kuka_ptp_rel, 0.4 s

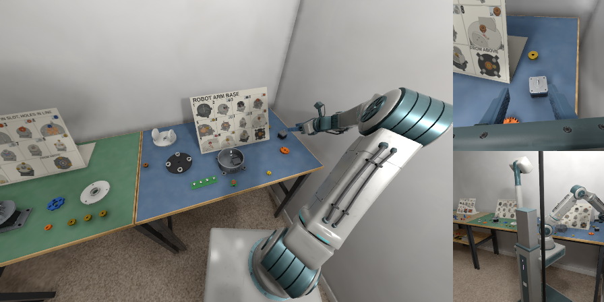R joints 44 36 15 95 58 47 71, 649 -187 128, 61 48 -63, 60 -80 -4, 56. Torso joints 484. Base. Head 2 48. Camera 2 152 644, 67 2 -74, 4 -100 0

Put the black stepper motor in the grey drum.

PTP_REL {A1 -3.30, A2 6.54, A3 -0.71, A4 -8.65, A5 -4.58, A6 2.32, A7 -0.08}
SET_base({forward 0.0, left 0.0, turn_left 0.04})
